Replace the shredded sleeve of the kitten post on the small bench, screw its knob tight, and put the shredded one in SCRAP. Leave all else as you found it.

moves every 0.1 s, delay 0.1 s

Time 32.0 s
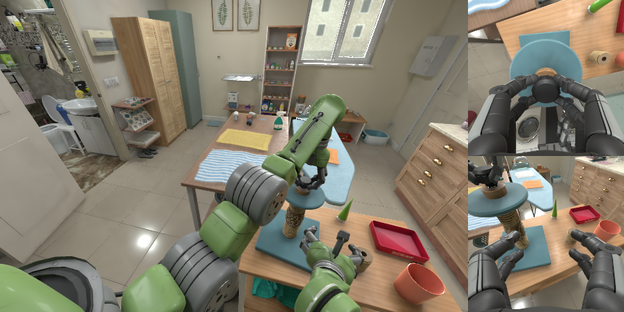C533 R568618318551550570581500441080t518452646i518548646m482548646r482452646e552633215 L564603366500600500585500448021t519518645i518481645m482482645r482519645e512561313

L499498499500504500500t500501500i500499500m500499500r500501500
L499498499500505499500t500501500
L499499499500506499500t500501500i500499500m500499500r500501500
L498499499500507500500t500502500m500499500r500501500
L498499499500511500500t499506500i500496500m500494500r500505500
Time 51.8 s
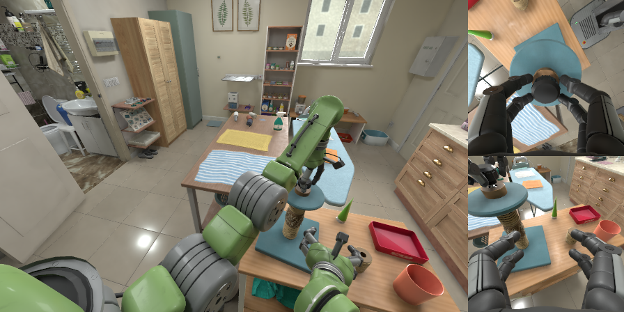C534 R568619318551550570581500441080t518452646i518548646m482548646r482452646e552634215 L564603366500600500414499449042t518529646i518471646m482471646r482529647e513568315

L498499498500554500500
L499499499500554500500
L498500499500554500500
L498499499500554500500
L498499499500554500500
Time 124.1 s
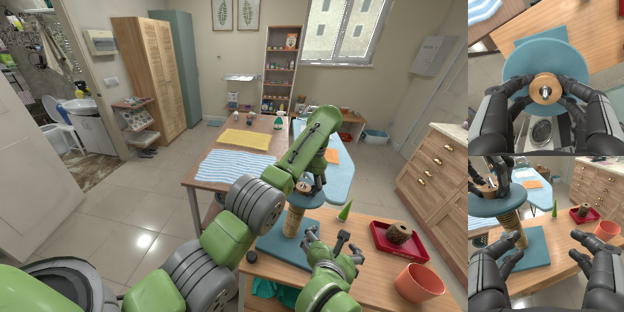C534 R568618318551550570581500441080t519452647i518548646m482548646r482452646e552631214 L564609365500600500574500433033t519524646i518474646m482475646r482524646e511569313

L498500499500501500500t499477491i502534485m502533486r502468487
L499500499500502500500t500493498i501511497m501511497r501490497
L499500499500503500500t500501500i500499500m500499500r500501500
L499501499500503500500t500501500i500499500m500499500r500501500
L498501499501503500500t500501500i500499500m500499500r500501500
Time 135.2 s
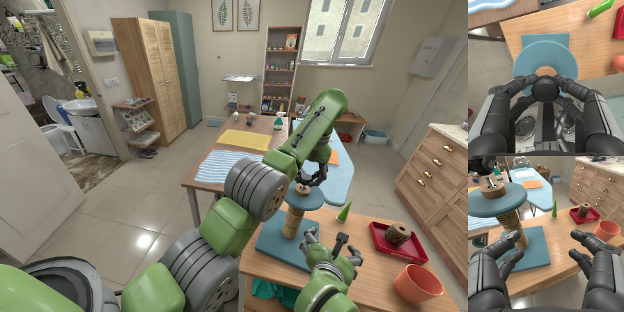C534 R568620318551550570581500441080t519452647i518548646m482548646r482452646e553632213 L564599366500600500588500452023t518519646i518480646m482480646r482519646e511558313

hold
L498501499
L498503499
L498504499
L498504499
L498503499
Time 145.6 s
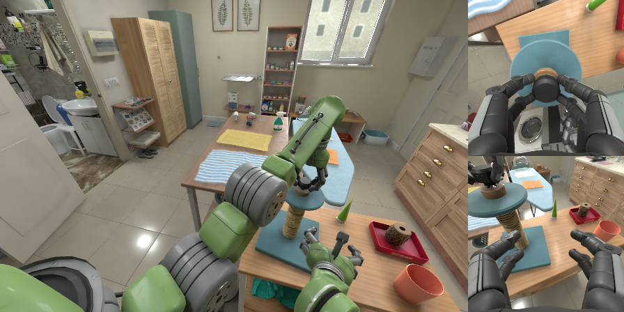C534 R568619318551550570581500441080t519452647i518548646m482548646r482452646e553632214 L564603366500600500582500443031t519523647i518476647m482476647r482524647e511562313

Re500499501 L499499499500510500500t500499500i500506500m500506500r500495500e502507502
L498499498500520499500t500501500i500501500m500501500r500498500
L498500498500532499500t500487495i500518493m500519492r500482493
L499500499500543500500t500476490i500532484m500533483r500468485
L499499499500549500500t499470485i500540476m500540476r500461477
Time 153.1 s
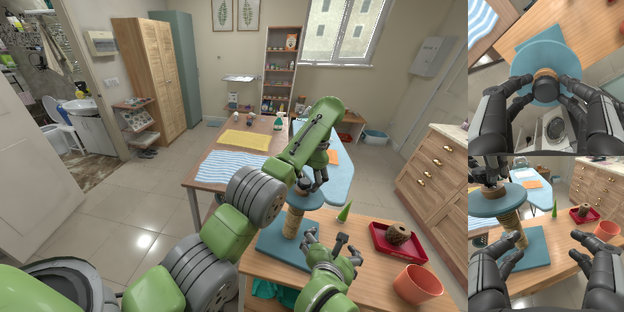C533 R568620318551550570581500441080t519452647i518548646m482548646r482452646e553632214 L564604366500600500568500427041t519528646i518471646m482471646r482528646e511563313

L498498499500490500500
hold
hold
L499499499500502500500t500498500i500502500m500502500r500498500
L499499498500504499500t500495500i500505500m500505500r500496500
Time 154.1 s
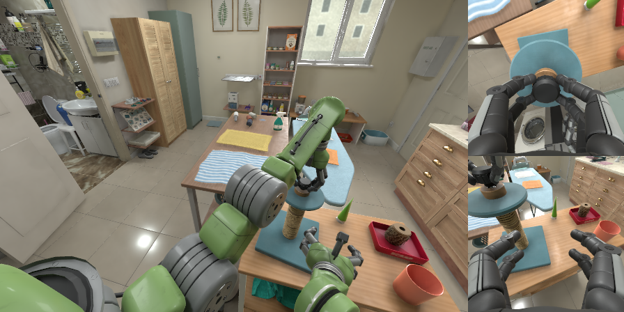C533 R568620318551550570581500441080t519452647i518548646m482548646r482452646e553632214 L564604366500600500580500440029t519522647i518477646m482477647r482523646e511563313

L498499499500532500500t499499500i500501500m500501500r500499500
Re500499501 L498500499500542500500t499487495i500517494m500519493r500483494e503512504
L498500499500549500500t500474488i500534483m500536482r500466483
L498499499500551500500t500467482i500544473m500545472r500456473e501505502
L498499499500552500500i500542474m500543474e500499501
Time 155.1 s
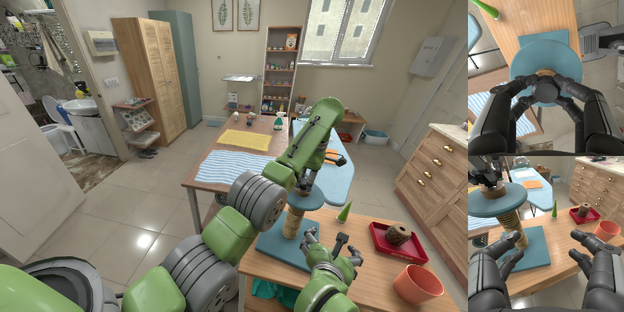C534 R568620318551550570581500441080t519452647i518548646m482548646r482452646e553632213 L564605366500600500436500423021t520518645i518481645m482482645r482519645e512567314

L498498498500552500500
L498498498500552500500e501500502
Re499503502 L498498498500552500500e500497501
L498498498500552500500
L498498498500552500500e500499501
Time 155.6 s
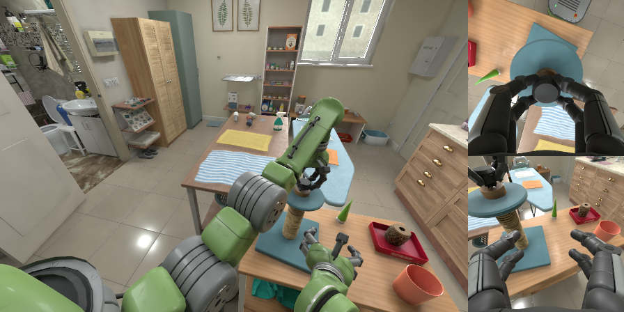C534 R568620318551550570581500441080t519452647i518548646m482548646r482452646e553632213 L564605366500600500400500510021t520518645i518481645m482482645r482519645e512568313

L498498498500552500500
L498498499500552500500e500499501
L498498499500553500500e500497501
L498498499500553500500e500498500
L498498499500552500500
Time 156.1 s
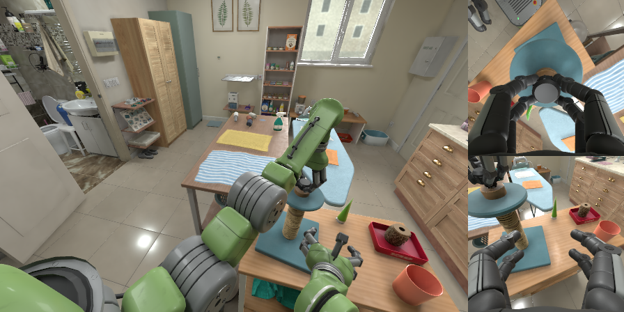C533 R568620318551550570581500441080t519452647i518548646m482548646r482452646e553632213 L564605366500600500462500593021t520518645i518481645m482482645r482519645e512568314

L498498499500551500500e500500500
Re499504503 L498498499501552500500e500497499
L498498499501552500500
L498498499500552500500e500500500
L498498499500552500500e500499500
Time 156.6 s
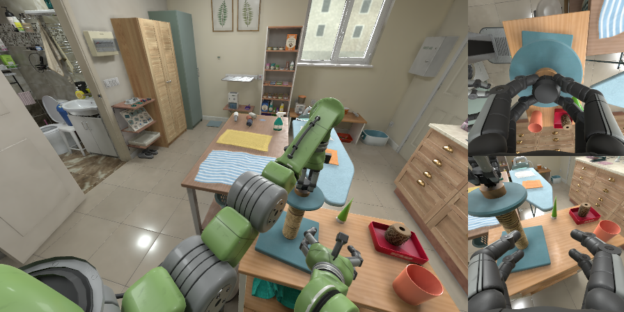C533 R568620318551550570581500441080t519452647i518548646m482548646r482452646e553633214 L564605366500600500547500588021t520518645i518481645m482482645r482519645e512568314

L498498499500553500500e500500500
L498498499501552500500e500500501
L498498499500552500500
L498498499500548500500
L498498499500530499500
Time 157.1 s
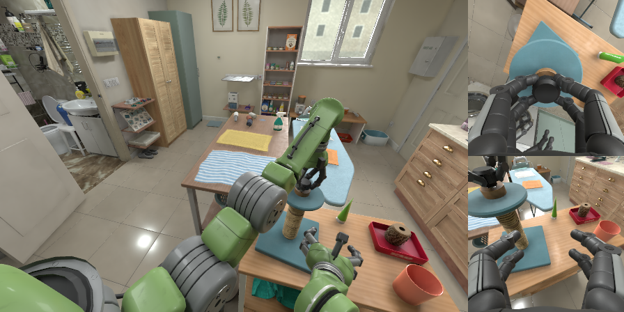C534 R568620318551550570581500441080t519452647i518548646m482548646r482452646e553633214 L564605366500600500600500501021t520518645i518481645m482482645r482519645e513569314

hold
L499498499500502500500
Lt498471485i501542474m501541475r501458474
hold
L498498499501499500500t498477490i501533483m501533483r501467483
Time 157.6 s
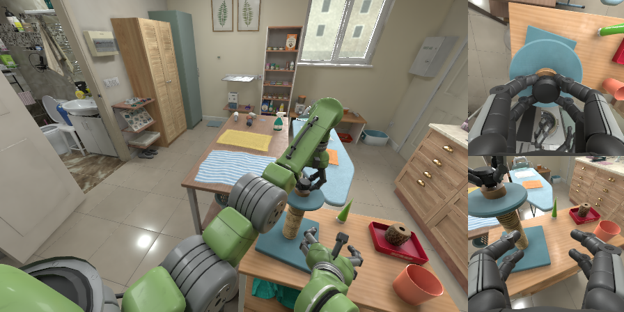C533 R568620318551550570581500441080t519452647i518548646m482548646r482452646e553633214 L564605366500600500598500483021t520518645i518481645m482482645r482519645e513570314

L498498499501497500500t500492497i500512496m500512496r500488496
L498498499500496500500t501500500i500499500m500500501r500500501
L498499499500496499500t500501500i500499500m500499500r500501500
L498499499500495499500t500501499i500499499r500501499
L498499499500493500500t500501499i500499499m500499499r500502499
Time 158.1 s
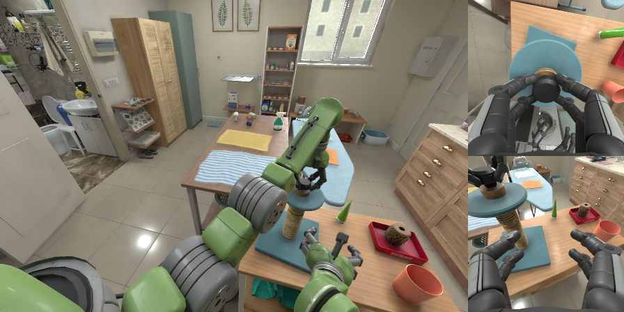C533 R568620319551550570581500441080t519452647i518548646m482548646r482452646e553633214 L564605366500600500599500487026t520521646i518479646m482479647r482521646e512570314

L499499499500489500500t500505500i500494500m500494500r500505500
L499499499500479500500t499507501i500493501m500493500r500507501
L498500499500468500500i500493501m500492500r500506501
L498500499500458500500i500497500m500497500
L498499498500451500500t499500500i500499500r500501500
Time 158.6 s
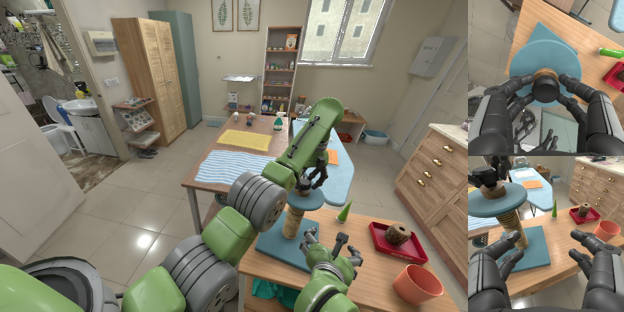C534 R568620318551550570581500441080t519452647i518548646m482548646r482452646e553633214 L564605366500600500598500520039t519528646i518472646m482472646r482527646e512567314

L498499498500449500500t499500500e499494499
L499499499500448500500e500499500
L499500499500448500500e501501501
L499499499500449500500e501501501
L498499498500448500500e500501500
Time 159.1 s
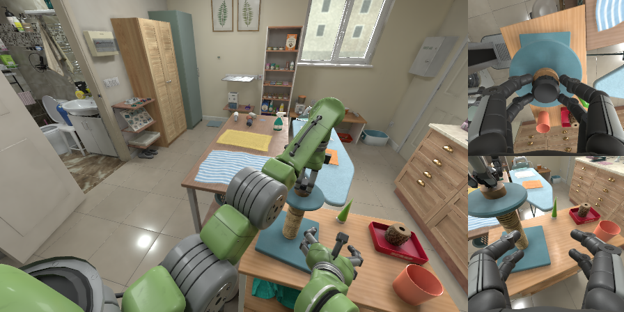C533 R568620318551550570581500441080t519452647i518548646m482548646r482452646e553633214 L564605366500600500540500592041t518528646i518471646m482471646r482528647e512565313

L498499499500448500500e500500500
L498499499500449500500e501500501
L498499499500448500500e500499501
L498499498500448500500e500499500
L499499498500448500500e500500500
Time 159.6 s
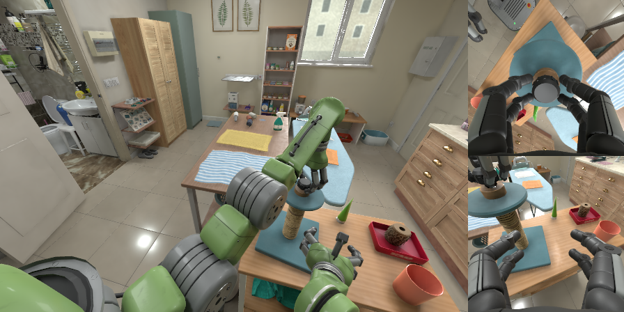C534 R568620318551550570581500441080t519452647i518548646m482548646r482452646e553633214 L564605366500600500447500585041t518528646i518471646m482471646r482528647e512565313

L499499499500448500500e500500501
L498499499500448500500e500500501
L498499499500448500500e500501501
L498500499500448500500e500501501
L498499499500448500500e500500501
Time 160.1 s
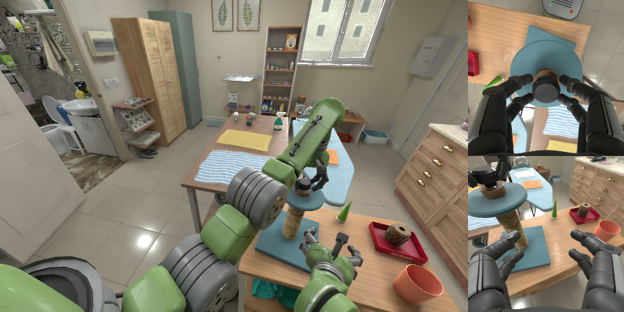C533 R568620318551550570581500441080t519452647i518548646m482548646r482452646e553633214 L564605366500600500400500503041t518528646i518471646m482471646r482528647e512565313

L498499499500448500500e500501501
L499499499501448500500e500500500
L499500498501448500500e500500500
L498500498500448499500e499500500
L498499499500448499500e499500501
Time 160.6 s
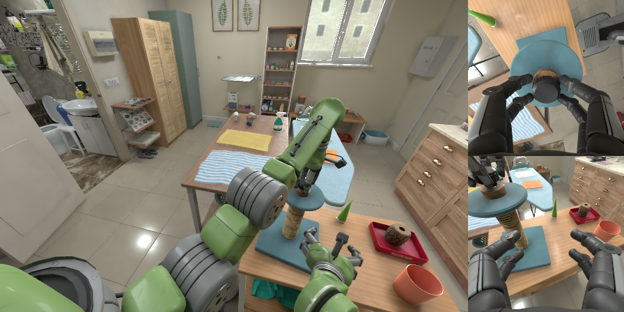C534 R568620318551550570581500441080t519452647i518548646m482548646r482452646e553633214 L564605366499600500442500419041t518528646i518471646m482471646r482528647e512565313

L498499499500448500500e500501501
L498499499500448500500e501502501
L498499499500448500500e500501501
L498499499500448500500
L499499498500449500500e499496499
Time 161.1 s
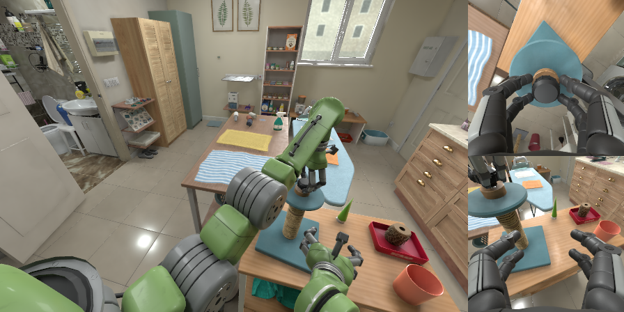C534 R568620318551550570581500441080t519452647i518548646m482548646r482452646e553633214 L564604366500600500535500406041t518528646i518471646m482471646r482528647e512565313

L499499498501452500500
L498500499501470500500e500498500
L498499499500490500500
hold
hold
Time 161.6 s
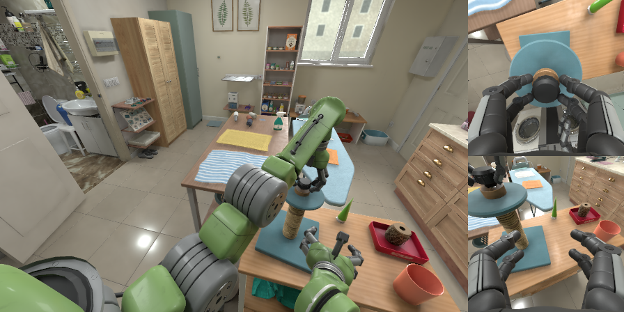C533 R568619318551550570581500441080t519452647i518548646m482548646r482452646e553633214 L564604366500600500585500447041t518528646i518471646m482471646r482528647e511562313

L498499499500502499500t500498500i500502500m500502500r500497500
L498499499501504499500t500496500i500504500m500504500r500495500
L498499499501505500500t500496500i500504500
L499499498500505500500t500496500i500504500m500504500r500495500
L499499499500506500500t500496500i500504500m500504500r500495500
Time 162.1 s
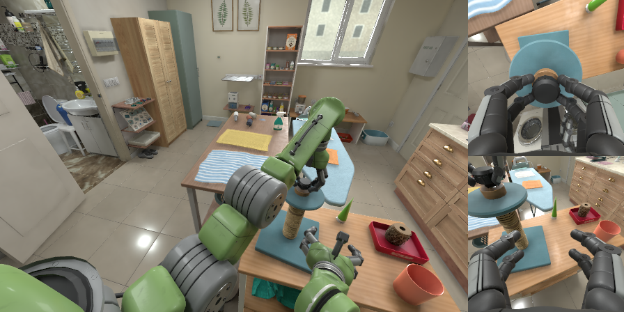C534 R568619318551550570581500441080t519452647i518548646m482548646r482452646e553633214 L564604366500600500583500444034t518525646i518474646m482474646r482524646e511563312

L498500499500510500500t500496500i500504500m500504500r500495500
L498499499500521500500t500499500i500504500m500499500r500495500
Re500499501 L498500499500533500500t500495498i500507498m500507498r500492497e503510504
L498500499500542500500t500482493i500525490m500526490r500474489
L498500499500548500500t500471486i500540478m500541478r500460477
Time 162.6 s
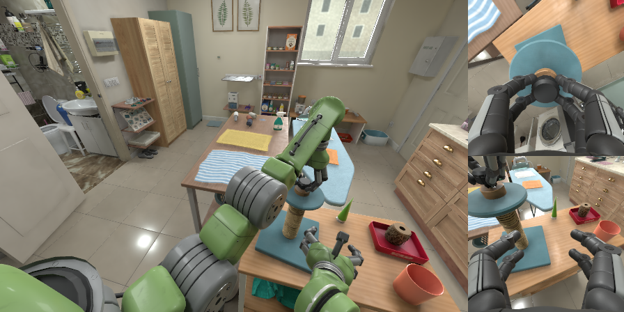C533 R568619319551550570581500441080t519452647i518548646m482548646r482452646e552632214 L564604366500600500560500420028t518521646i518478647m482477646r482520647e512565313

L498499499500551500500t500469484i500543474m500544474r500457473
L499499499500552500500m500542475e501499502
L499498499500552500500
L499498499500552500500m500540476r500457473e500499501
L499498499500552500500
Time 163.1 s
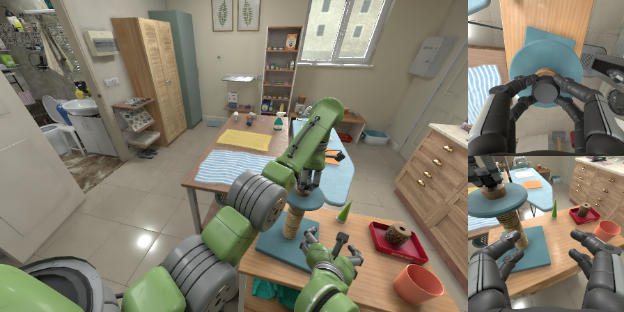C533 R568620318551550570581500441080t519452647i518548646m482548646r482452646e553632214 L564605366500600500470500405021t520518645i518481645m482481645r482519646e512568314

L499498499500552500500e500498501
L499498498500552500500
L499498498500552500500e500499500
Re499503502 L499498498500552500500e500497500
L499498498500552500500e500498500
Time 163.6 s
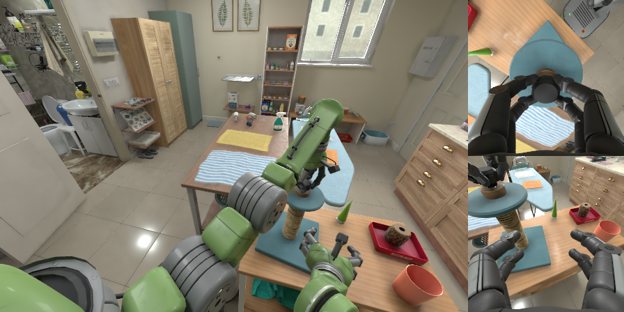C534 R568620318551550570581500441080t519452647i518548646m482548646r482452646e553633213 L564606366500600500404499472021t520518645i518481645m482481645r482518646e513569314

L499498498500552500500e500499501
L499498498500552500500e500499501
L499498498500552500500e500499501
L499498498500552500500e500499501
L499498498500552500500e500499500
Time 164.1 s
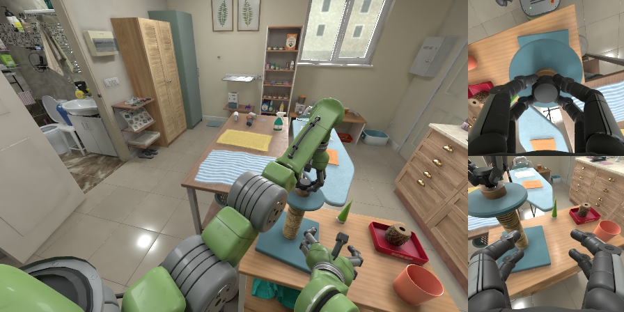C534 R568620318551550570581500441080t519452647i518548646m482548646r482452646e553633213 L564605366500600500423500564021t520518645i518481645m482481645r482518646e513568314

L498498498500552500500e500499500
L498498498500552500500
L498498498500552500500e500501501
L498498498500552500500e500499500
L498498498500552500500e500499500
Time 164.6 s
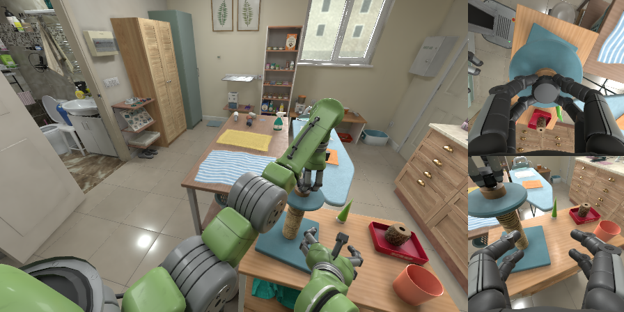C534 R568620318551550570581500441080t519452647i518548646m482548646r482452646e553633213 L564605365500600500510500600021t520518645i518481645m482481645r482518646e512568314

L498498498500552500500e500500500
L498499498500552500500e500500500
L498498498500553500500t498472485i501541475m501540476r501457473e500500500
L498498499500552500500i501541475m501540476r501457473e500501501
L498498499500552500500i501541475m501540476r501457473
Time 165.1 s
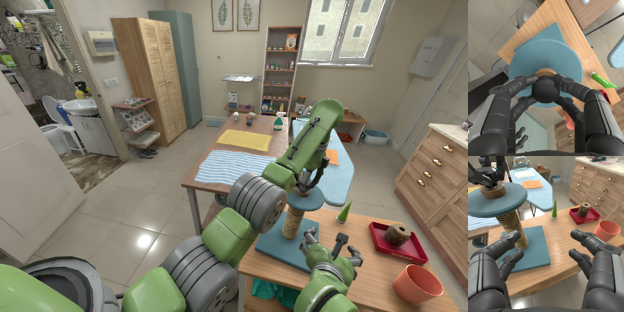C534 R568620318551550570581500441080t519452647i518548646m482548646r482452646e553633213 L564605365500600500588500547021t520518645i518481645m482481645r482518646e512568313

L498498499500548500500i501541475m501541476r501457473
L498498499500530499500i501541475m501541476r501457473
L498498499500511499500i502541475m502541476r501457473
Li502541475m502541476r502457473
Li502541475m502540476r502457473
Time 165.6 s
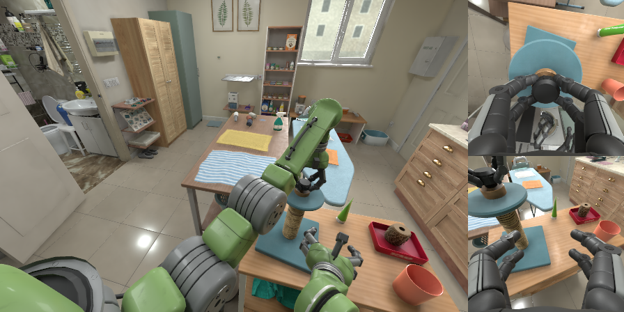C533 R568620318551550570581500441080t519452647i518548646m482548646r482452646e553633214 L564605366500600500599500483021t519518645i518481645m482481645r482518646e513571314

Lt499478490i501533483m501532484r501466482
L498498499501498500500t500492497i501512496m501512496r501487496
L498498499501496500500t500501500i500500501m500500501r500500501
L498499499500495500500t500501500i500499500m500499500r500501500
L498499499500495500500t500501499i500499499r500501499
L498500499500493500500t500501499i500499499m500499499r500501499
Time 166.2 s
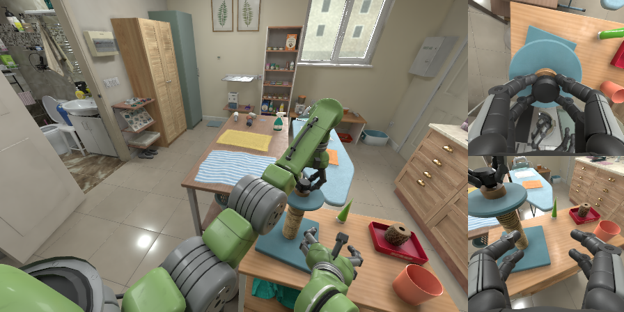C533 R568620319551550570581500441080t519452647i518548646m482548646r482452646e553633214 L564605366500600500599500487026t520521646i518478646m482478646r482520647e513570314

L498500499500489500500t500505500i500495500m500495500r500507500
L498499499500479500500t499507501i500493501m500494500r500508500
L498499499500468500500i500493501m500494501r500508500
L499499498500458500500i500497501m500497501r500503500
L499499498500452500500
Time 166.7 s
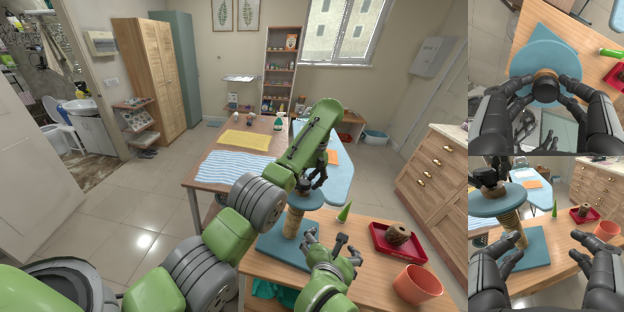C534 R568620318551550570581500441080t519452647i518548646m482548646r482452646e553633214 L564605366500600500598500520039t519528646i518472646m482473646r482528646e512568314

L499499498501449500500e499494499
L498499499501448500500e499499500
L498500499500448499500e500499501
L498499499500448499500e500500502
L498500499500448500500e501501502
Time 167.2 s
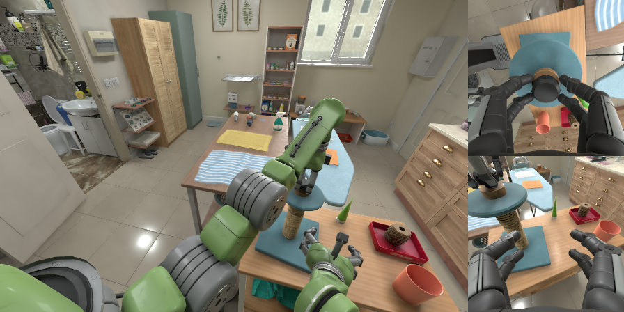C533 R568620318551550570581500441080t519452647i518548646m482548646r482452646e553633214 L564605366500600500540500592041t519528646i518471647m482471647r482529646e512565313

L498499499500449500500e501500501
L498499498500448500500e501500501
L498499498500448500500e500499501
L499499499500448500500e500499501
L499499499500448499500e500500502
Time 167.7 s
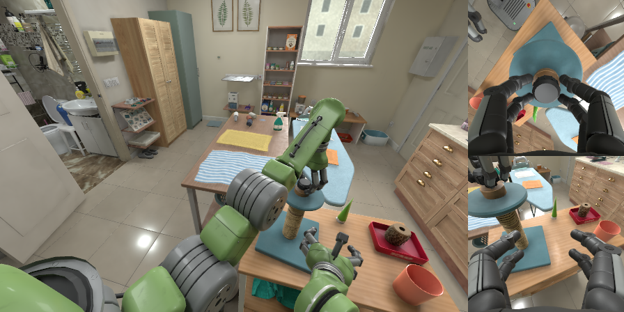C534 R568620318551550570581500441080t519452647i518548646m482548646r482452646e553633214 L564605366499600500439499579041t519528646i518471647m482471647r482529646e512565313

L498499499500449499500e500500501
L498499499500448500500e500499501
L498499499500448500500e500500501
L498499499500448500500e500502501
L498499499500448500500e500501501
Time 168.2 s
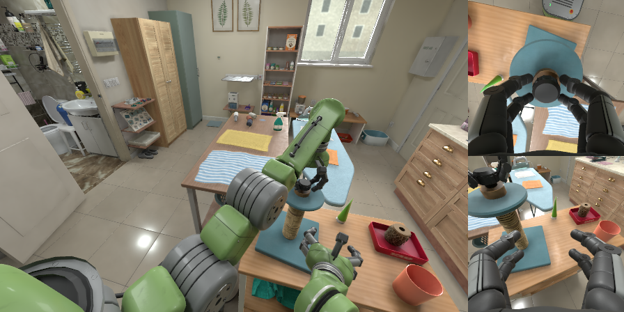C534 R568620318551550570581500441080t519452647i518548646m482548646r482452646e553633214 L564605366500600500400500503041t519528646i518471647m482471647r482529646e512565313

L499499499500448499500e500500501
L499499498500448499500e499499500
L498500498500448500500e500500500
L498499499500448500500e500501501
L498499499500448500500e500501501
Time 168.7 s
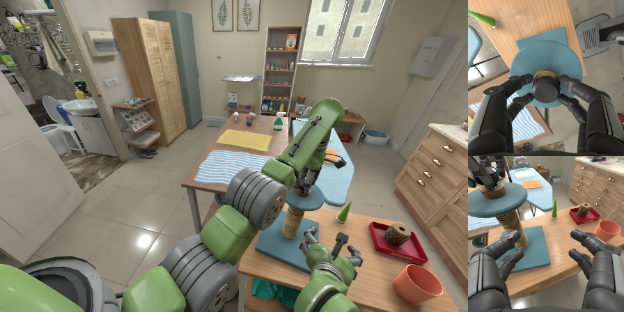C534 R568620318551550570581500441080t519452647i518548646m482548646r482452646e553633214 L564605366500600500442500419041t519528646i518471647m482471647r482529646e512565313

L498499499500448500500e500501500
L498500499500449500500e500501500
L498499499500449500500e500501500
L498499499500448500500
L499499498501448500500e499496499
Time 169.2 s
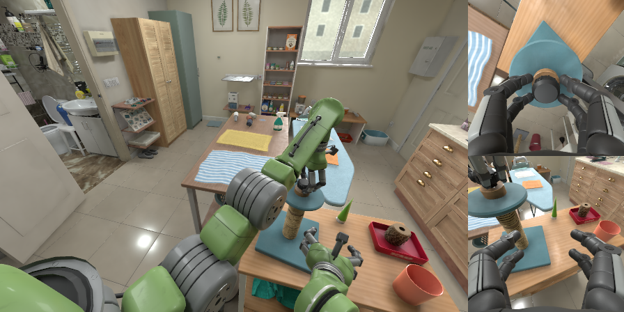C534 R568620318551550570581500441080t519452647i518548646m482548646r482452646e553633214 L564605366500600499543500410041t519528646i518471647m482471647r482529646e511564313

L499499498501451500500e499498499
L499499498500470499500
L498499499500489499500
hold
hold
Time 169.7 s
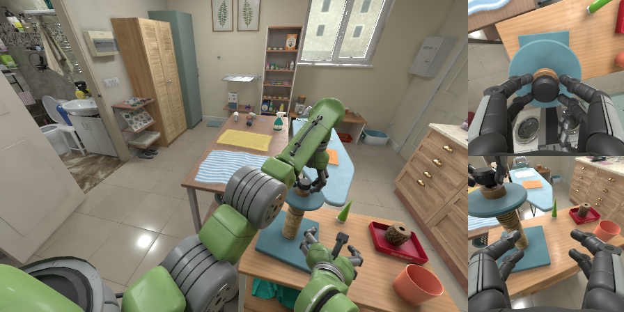C533 R568620318551550570581500441080t519452647i518548646m482548646r482452646e553633214 L564605366500600500585500448041t519528646i518471647m482471647r482529646e511563313

L499499499500502500500t500498501i500504500m500503500r500498501
L499499499500504500500t500496501i500506500m500506500r500496501
L498499499500505500500t500495500i500506500r500495500
L498499499500506500500t500494500i500506500m500506500r500494500
L498499498500507500500t500494500i500506500m500506500r500494500
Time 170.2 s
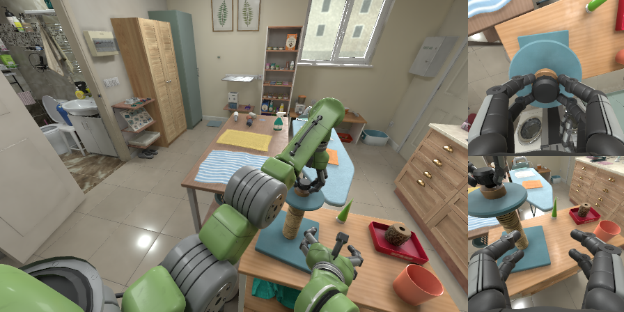C534 R568620318551550570581500441080t519452647i518548646m482548646r482452646e553633214 L564605366500600500583500444033t519525647i518476647m482476647r482526647e511563313

L499499498500510500500t500495500i500506500m500501500r500494500
L499500498500520500500t500500499i500501499r500494499
L499500498500532500500t500487495i500520492m500519493r500482493e503509503
L498500499500542500500t500475488i500537481m500537481r500467483
L498499499500548500500t499471486i500542476m500542476r500461478
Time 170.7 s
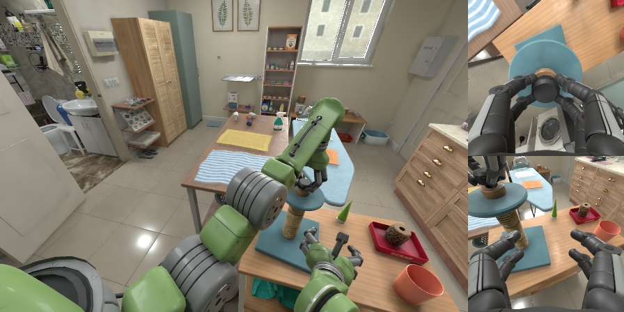C533 R568619318551550570581500441080t519452647i518548646m482548646r482452646e553633214 L564604366500600500560500420026t519521646i518479647m482478647r482520647e512565313

L499499499500551500500t499476489i500537481m500536481r500466482
L499499498500552500500t499473486i500540477m500538478r500462478e501500501
L499498498500551500500t499470485i500543474m500542475r500458475
L499499498500551500500t499469484i500545472m500543473r500457473e500499501
L499499498500551500500
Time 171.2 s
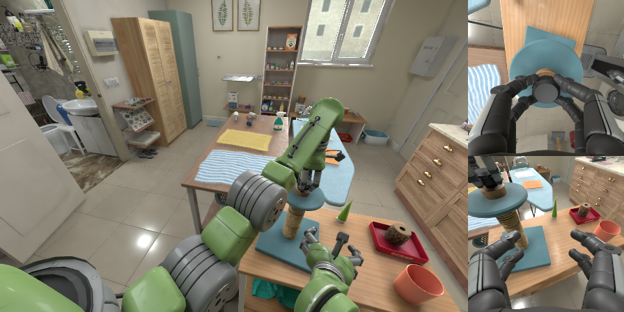C534 R568619318551550570581500441080t519452647i518548646m482548646r482452646e553633214 L564605366500600500471500404021t520518646i518481646m482481646r482519646e512568314

L499499498500551500500i500544472e500500501
L499499498500551500500e500499500
L499499498500551500500e500499500
L499499498500551500500e500499500
L498499498500552500500
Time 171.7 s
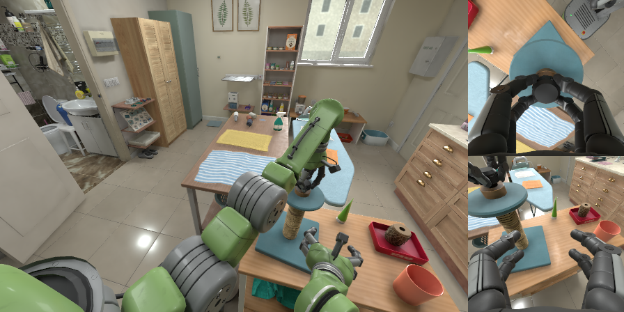C534 R568620318551550570581500441080t519452647i518548646m482548646r482452646e553633213 L564605366500600500405500469020t520518646i518481646m482482646r482519646e512568314

L498499498500552500500e500501501
L498499498500551500500e500498500
L498499498500551500500
Re499501501 L498499498500551500500e501500501
L498499498500551500500e500499500
